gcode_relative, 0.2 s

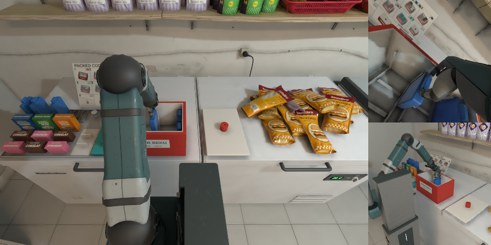R 116 -593 182, 5 0 -100, 0 -100 0, 20, tips 16 22 124, 16 70 125, 6 44 63. Base. Head -90 48. Camera -60 94 865, 0 -67 -74, -100 0 0

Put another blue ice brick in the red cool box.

G91 G1 X0.2 Y-0.2 Z0.8 A-0.2 B-0.1 C0.0 S7.7
M100 (thumb) -1.9 -23.9 5.9
M100 (index) -2.8 24.7 7.2
M100 (middle) 0.0 -0.8 0.0
